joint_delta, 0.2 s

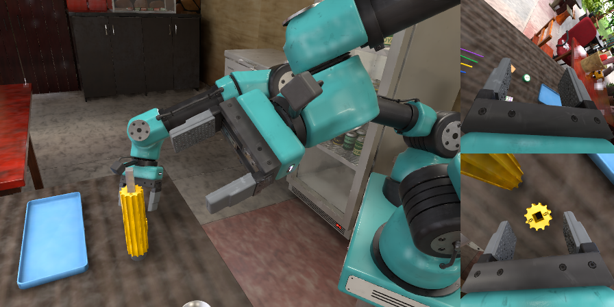R joints -35 81 44 13 57 103, 673 307 84, -14 46 -88, 96 28 -1, 72. L joints 21 -17 134 60 -43 150, 317 555 429, 54 78 -31, 79 -35 50, 72. Camera 156 800 602, 40 -79 -46, -88 -48 5

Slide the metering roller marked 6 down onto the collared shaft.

R499527485502488497500
